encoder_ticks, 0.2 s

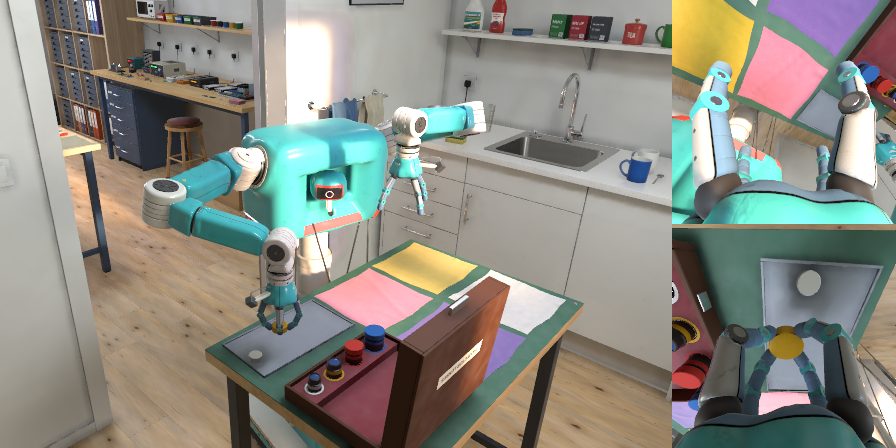R joints 64 79 -71 110 -91 78 78, 418 -372 94, -2 0 -100, -84 54 1, 30, tips 0 -20 122, 23 0 122, 0 24 122, -21 0 122. L joints 109 35 -71 94 -68 95 80, 390 26 319, 0 0 -100, 100 -9 0, 126, tips 0 73 123, 73 0 123, 0 -73 123, -73 0 123. Torso joints 437. Base. Camera 1367 -912 847, -74 54 -41, 58 81 2
2776,2946,1241,3300,1009,2931,2930,30,0,-20,122,23,0,122,0,24,122,-21,0,122,3288,2444,1243,3121,1273,3129,2953,126,0,73,123,73,0,123,0,-73,123,-73,0,123,437,0,0,2048

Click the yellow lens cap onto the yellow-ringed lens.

2802,2887,1245,3220,1013,2958,2910,15,0,4,108,-11,0,101,0,-10,100,11,0,100,3288,2445,1244,3121,1274,3129,2953,126,0,73,123,73,0,123,0,-73,123,-73,0,123,437,0,0,2048
